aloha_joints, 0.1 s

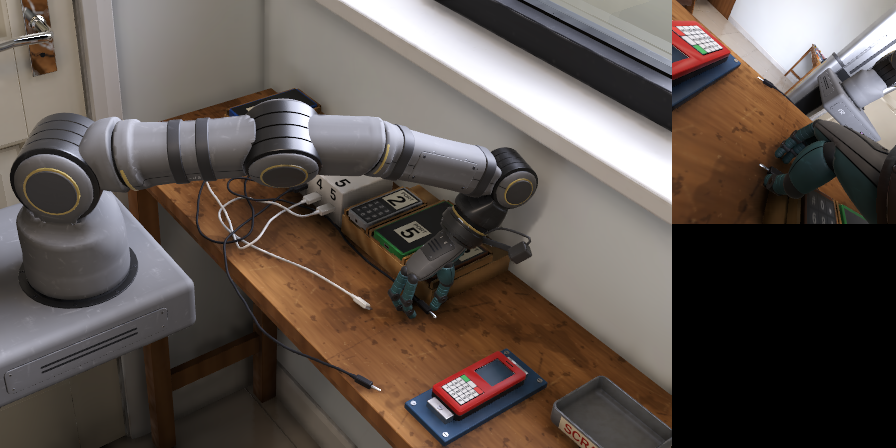R joints 39 74 29 43 149 -105 -3, 447 -240 812, 1 1 -100, -96 27 0, 25, tips 13 20 104, 18 56 105, 4 58 105. Torso joints 522. Base. Camera -267 -941 1689, 50 63 -60, 81 -59 5
[0.681, 1.294, 0.513, 0.744, 2.599, -1.839, -0.044, 0.31, 0.013, 0.020, 0.104, 0.018, 0.056, 0.105, 0.004, 0.058, 0.105, 0.522, 0.000, 0.000, 0.000]

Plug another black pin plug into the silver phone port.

[0.716, 1.245, 0.519, 0.853, 2.606, -1.794, -0.022, 0.31, 0.013, 0.020, 0.104, 0.017, 0.059, 0.106, 0.004, 0.059, 0.105, 0.522, 0.000, 0.000, 0.000]
